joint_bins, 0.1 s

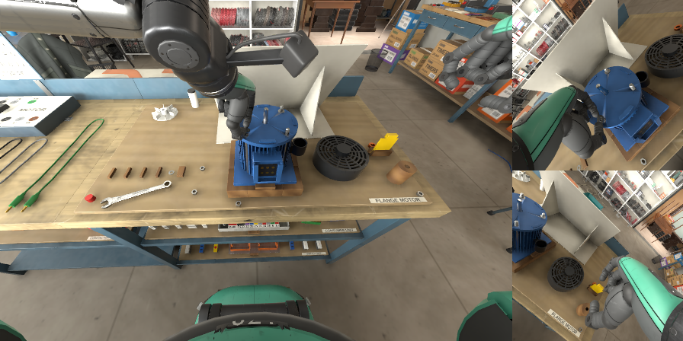R joints 124 95 -77 128 97 -88 25, 382 -328 276, 1 0 -100, 99 17 1, 24, tips 16 20 106, 17 74 107, 7 43 74, -10 40 66, -21 39 60. L joints 126 38 -98 125 78 -74 76, 428 13 186, -1 0 -100, -97 26 1, 2, tips 17 -33 107, 19 -58 108, 6 -44 67, -10 -42 60, -21 -40 54. Torso joints 226. Base. Head -2 43. Camera 144 -3 410, 63 -2 -78, -3 -100 0

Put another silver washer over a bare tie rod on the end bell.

128 128 128 128 128 128 128 63 128 128 128 128 128 128 128 128 128 128 128 128 128 128 128 127 128 127 129 126 129 129 0 128 128 128 128 128 128 128 128 128 128 128 128 128 128 128 128 128 128 128 128 128
